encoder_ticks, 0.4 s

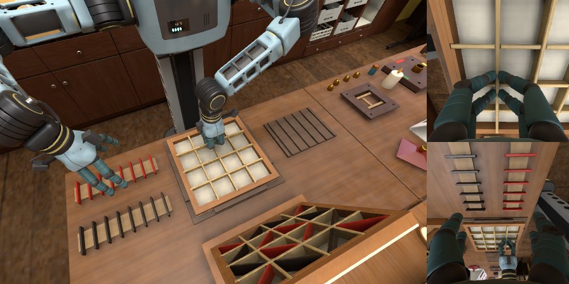R joints 123 78 -124 101 -68 81 20, 445 -353 172, 0 30 -95, -100 1 0, 112, tips 19 -66 131, 19 66 131, -19 66 131, -19 -66 131. L joints 94 2 -113 88 -85 67 84, 404 -60 35, 0 -1 -100, 100 -1 0, 0, tips 19 7 130, 19 -9 131, -19 -8 131, -19 7 130. Torso joints 679. Base. Camera 767 -214 622, -51 22 -83, 42 91 -1
3442,2933,638,3192,1278,2965,2270,112,19,-66,131,19,66,131,-19,66,131,-19,-66,131,3113,2067,758,3044,1081,2806,3001,0,19,7,130,19,-9,131,-19,-8,131,-19,7,130,679,0,0,2048

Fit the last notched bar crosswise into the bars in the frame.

3442,2933,638,3191,1279,2965,2269,112,19,-66,131,19,66,131,-19,66,131,-19,-66,131,3107,2061,753,3037,1078,2803,3002,0,18,-18,115,19,31,98,-19,29,101,-19,-30,101,679,0,0,2048
